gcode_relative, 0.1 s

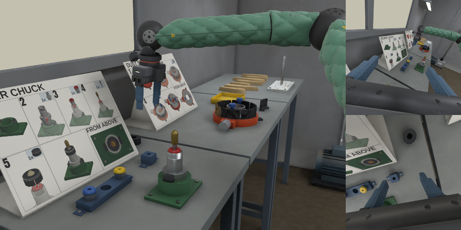R 742 -501 175, 8 -1 -100, -6 -100 0, 72. L 579 239 354, 42 -90 -14, -90 -42 3, 110. Base. Camera 168 312 429, 49 -82 -28, -86 -51 0

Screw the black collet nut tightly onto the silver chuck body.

T1 G91 G1 X19.6 Y-10.7 Z-4.8 A0.2 B0.9 C0.4 S71.8
